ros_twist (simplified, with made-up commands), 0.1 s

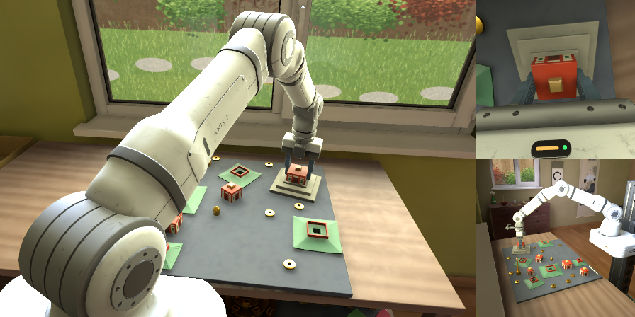R 674 -283 62, 0 0 -100, -28 -96 0, 57. Base. Camera -159 -167 600, 86 7 -51, 10 -99 2

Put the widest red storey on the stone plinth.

twist: {linear: {x: 0.002, y: 0.000, z: -0.006}, angular: {x: 0.00, y: 0.00, z: 0.00}}
gripper: {position: 0.068}
cmd_vel: {linear: {x: 0.000, y: 0.000}, angular: {z: 0.00}}
